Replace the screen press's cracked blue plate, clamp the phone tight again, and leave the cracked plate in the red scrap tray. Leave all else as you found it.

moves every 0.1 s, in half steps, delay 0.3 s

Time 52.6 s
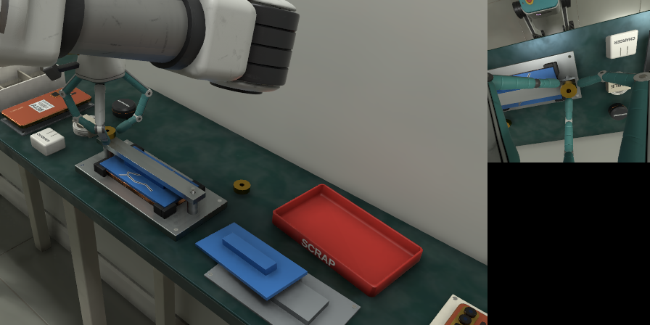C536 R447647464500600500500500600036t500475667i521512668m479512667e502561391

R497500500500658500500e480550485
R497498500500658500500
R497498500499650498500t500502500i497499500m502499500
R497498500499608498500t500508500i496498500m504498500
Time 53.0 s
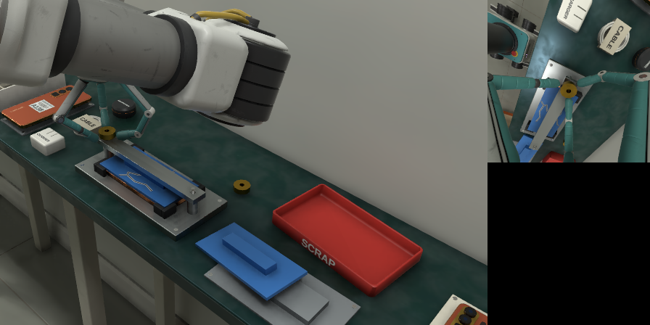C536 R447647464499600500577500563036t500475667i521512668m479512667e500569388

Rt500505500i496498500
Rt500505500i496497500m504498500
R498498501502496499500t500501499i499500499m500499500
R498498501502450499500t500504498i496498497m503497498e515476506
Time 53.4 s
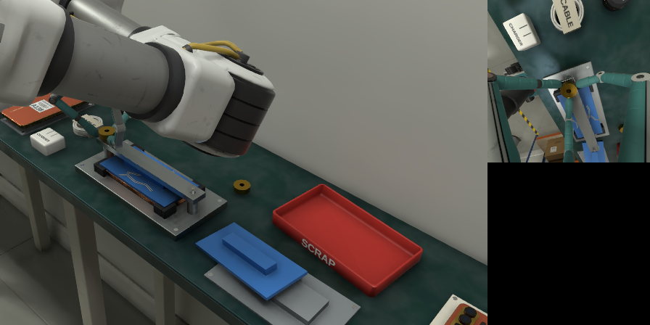C536 R447647464500600500600500493028t500480667i518511668m482511667e496577386

R498498501500400500500t500507496i492496495m507495496
R498498501500364500500t500508496i490494495m509495495
R499498498500348500500i493495497m509497496e524446514
R499498498500344500500i493495496m510496495
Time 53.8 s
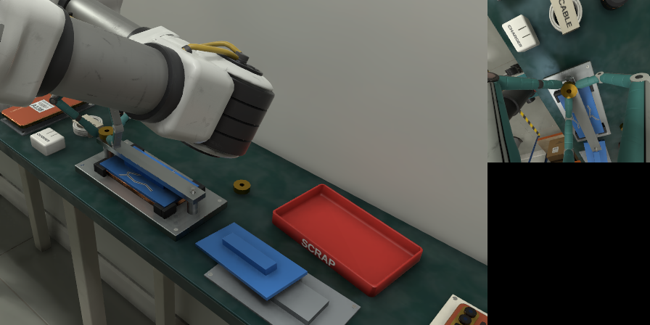C536 R447647464500600500600500502026t500481667i517510667m482509667e496577386

R500496500500342500500
R500496500500342500500e518446516
R498496501500340500500m509497496
R498496501500340500500
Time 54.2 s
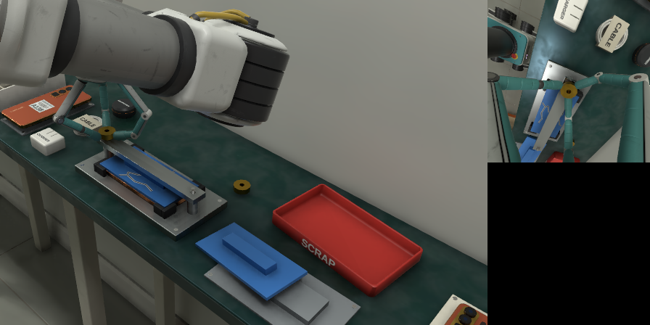C536 R447647464500600500566499576024t500482667i516510667m483509666e500569389

R498496501498340501500
R498496501500340500500e508454514
R498496501500340500500
R497496502500340500500
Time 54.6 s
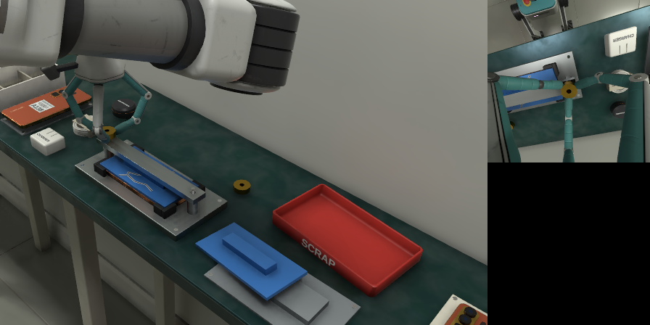C536 R447647464500600501482499598024t500482667i516510667m483509666e502561391

R496496501499342498500e501456517
R496496501499342498500
R496496501500340500500
R496498501500340500500
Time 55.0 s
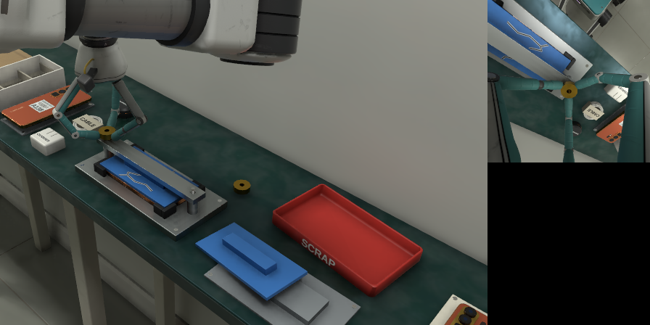C536 R447647464500600500407500537024t500482667i516510667m484510666e503552394

R497498500500340500500e498460514
R497496500500340500500i493494496
R497496500500340500500
R497498500500340500500
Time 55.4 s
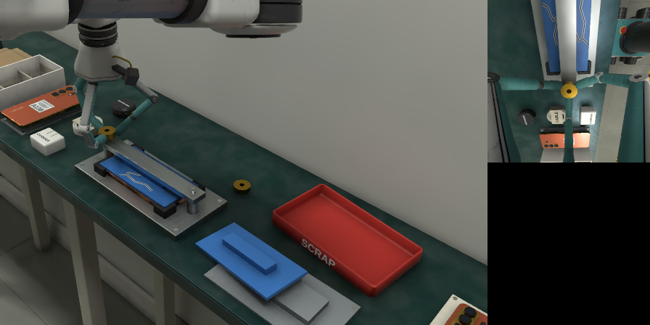C536 R447647464500600500408500461024t500482667i516510667m484509666e503548396

R497498500500342500500
R497496500502342499500e496468511
R497496500502350499500
R497496500500390500500
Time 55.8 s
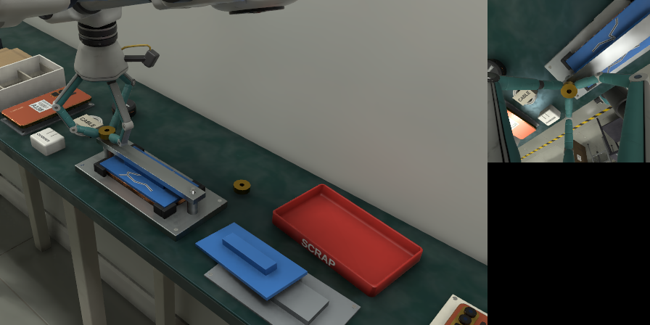C536 R447647464500600500473500404024t500482667i516509667m484510667e503542398

R499498498500438500500
hold
hold
hold
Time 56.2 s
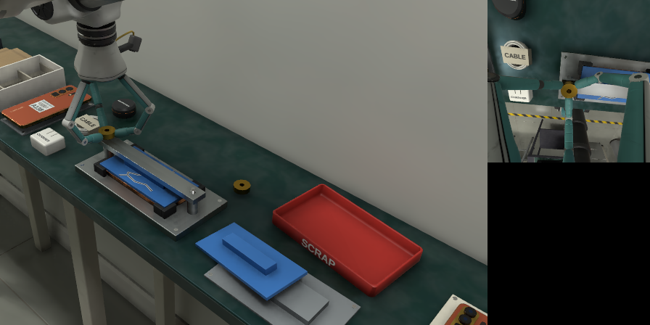C536 R447647464500600500549500413024t500482667i516509667m484510667e502537400

hold
Rt500504498i496497498m505498497
R497498500500508500500t500501500i499500500m501500500
R497498500500548500500t500499500i501500500m499500500
R497498500500592500500t500498500i501501500m499501500
R497498500500626500500i502501500m498501500e504520492
